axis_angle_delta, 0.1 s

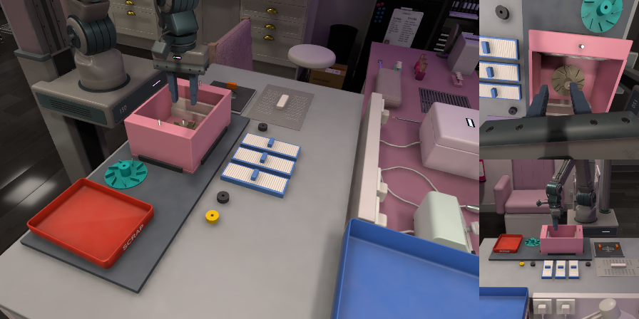R 474 -195 1026, 0 0 -100, -98 -18 0, 34. Base. Camera 803 -760 1399, -24 72 -65, 94 35 5

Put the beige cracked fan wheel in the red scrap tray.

position: -2.4 2.9 -0.7; rotation: 0.03 0.06 -1.00 3.6
base: 0.0 0.0 0.0
